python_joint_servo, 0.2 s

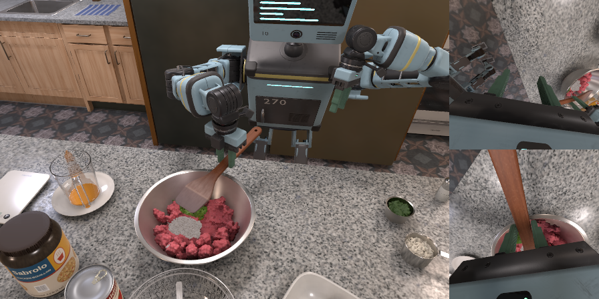R joints 134 24 -85 68 -80 106 -107, 593 -172 172, -2 0 -100, 46 89 -1, 29. L joints 149 44 -76 122 -64 97 -36, 376 148 252, 23 -14 -96, 84 -48 27, 58. Torso joints 389. Camera 1286 -38 798, -76 -15 -64, -18 98 -2
right.servo_j([2.330, 0.427, -1.489, 1.193, -1.393, 1.853, -1.864])
right.gripper.move(0.029)
left.servo_j([2.602, 0.775, -1.322, 2.128, -1.116, 1.695, -0.632])
left.gripper.move(0.058)
torso.move(0.389)

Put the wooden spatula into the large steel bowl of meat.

right.servo_j([2.310, 0.362, -1.498, 0.964, -1.417, 1.883, -2.181])
right.gripper.move(0.000)
left.servo_j([2.601, 0.776, -1.322, 2.128, -1.116, 1.695, -0.633])
